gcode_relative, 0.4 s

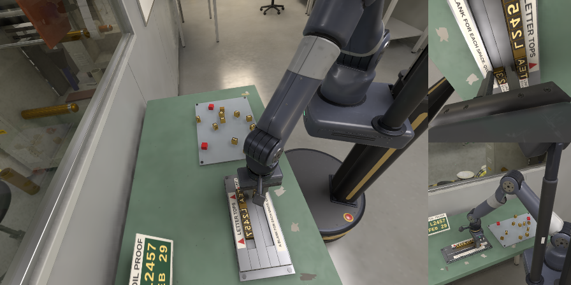R 294 442 25, 1 0 -100, 91 40 0, 29. Base. Camera 279 733 594, 27 -60 -75, -95 -30 -10

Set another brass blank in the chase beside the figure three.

G91 G1 X0.1 Y-0.5 Z9.2
